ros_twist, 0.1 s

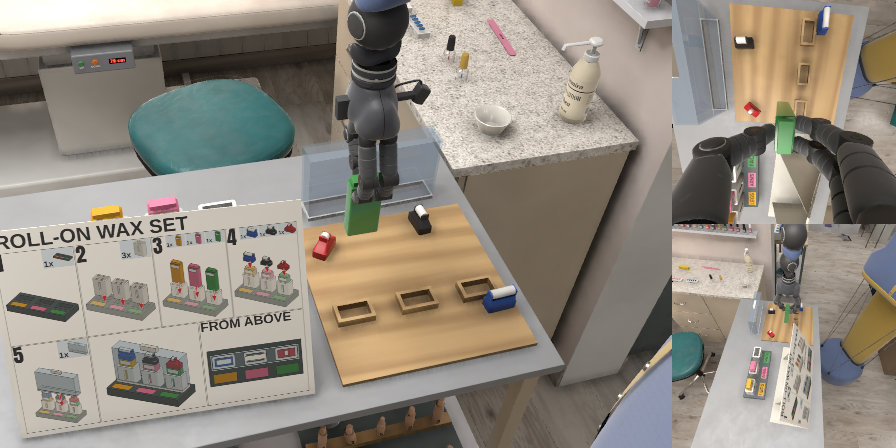R 654 -136 1104, -3 1 -100, -87 48 3, 19, tips 0 -21 176, 15 21 178, -15 21 178. Base. Camera 119 511 1831, 48 -53 -70, -71 -71 5

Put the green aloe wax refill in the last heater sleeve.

twist: {linear: {x: 0.250, y: 0.124, z: 0.029}, angular: {x: 0.00, y: 0.00, z: 0.00}}
gripper: {position: 0.004}
thumb: {thumb_x: 0.000, thumb_y: 0.000, thumb_z: 0.000}
index: {index_x: 0.000, index_y: 0.000, index_z: 0.000}
middle: {middle_x: 0.000, middle_y: 0.000, middle_z: 0.000}
cmd_vel: {linear: {x: 0.000, y: 0.000}, angular: {z: 0.00}}
